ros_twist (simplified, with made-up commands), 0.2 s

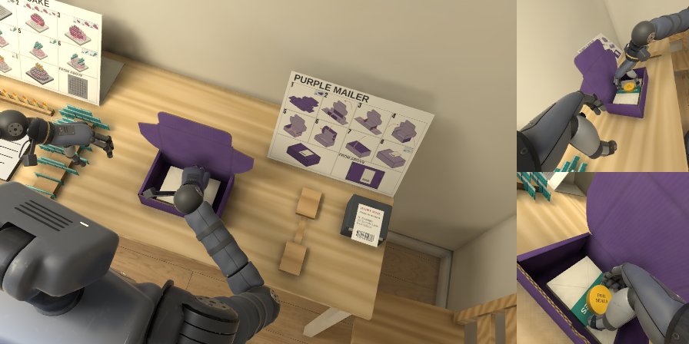R 471 -20 46, 2 1 -100, 96 28 2, 68, tips 15 5 125, 21 88 126, 4 88 126, -12 89 122, -28 90 108. L 420 226 177, 0 -27 -96, -64 74 -21, 60, tips 15 -9 124, 23 -84 125, 6 -84 125, -10 -40 66, -21 -39 60. Base. Camera -7 -277 1265, 44 6 -89, 31 -95 9

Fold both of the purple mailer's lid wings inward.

right_twist: {linear: {x: -0.001, y: -0.003, z: 0.084}, angular: {x: 0.00, y: 0.00, z: 0.00}}
right_gripper: {position: 0.069}
right_thumb: {thumb_x: 0.000, thumb_y: 0.000, thumb_z: 0.000}
right_index: {index_x: 0.000, index_y: 0.000, index_z: 0.000}
right_middle: {middle_x: 0.000, middle_y: 0.000, middle_z: 0.000}
right_ring: {ring_x: 0.000, ring_y: 0.000, ring_z: 0.000}
right_little: {little_x: 0.000, little_y: 0.000, little_z: 0.000}
left_twist: {linear: {x: 0.000, y: 0.000, z: 0.000}, angular: {x: 0.00, y: 0.00, z: 0.00}}
left_gripper: {position: 0.060}
left_thumb: {thumb_x: 0.000, thumb_y: 0.000, thumb_z: 0.000}
left_index: {index_x: 0.000, index_y: 0.000, index_z: 0.000}
left_middle: {middle_x: 0.000, middle_y: 0.000, middle_z: 0.000}
left_ring: {ring_x: 0.000, ring_y: 0.000, ring_z: 0.000}
left_little: {little_x: 0.000, little_y: 0.000, little_z: 0.000}
cmd_vel: {linear: {x: 0.000, y: 0.000}, angular: {z: 0.00}}
